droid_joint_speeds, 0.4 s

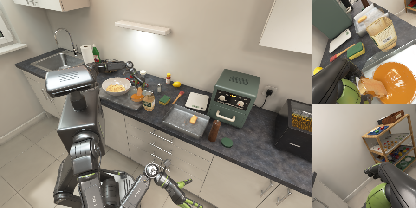R joints 9 60 -20 128 -8 -89 152, 488 -419 110, 90 -4 -43, -4 -100 0, 96, tips 15 -12 123, 21 106 124, 4 106 126, -13 107 121, -27 101 104. L joints 73 95 -78 86 124 -62 -54, 391 515 79, -2 -6 -100, -80 60 -2, 16, tips 15 -25 124, 15 -68 125, 6 -44 67, -10 -42 60, -22 -40 55. Torso joints 445. Base. Camera 231 -704 911, 19 75 -63, 97 -24 1

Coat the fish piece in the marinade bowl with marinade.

[0.00, 0.00, 0.00, 0.00, 0.00, 0.00, 0.00, 0.00, 0.000, 0.000, 0.000, 0.000, 0.000, 0.000, 0.000, 0.000, 0.000, 0.000, 0.000, 0.000, 0.000, 0.000, 0.000, -0.17, 0.28, -0.17, 0.68, -0.45, 0.81, 0.15, 0.99, 0.000, 0.000, 0.000, 0.000, 0.000, 0.000, 0.000, 0.001, 0.004, 0.000, 0.000, 0.000, 0.000, 0.000, 0.000, 0.000, 0.000, 0.000, 0.000]
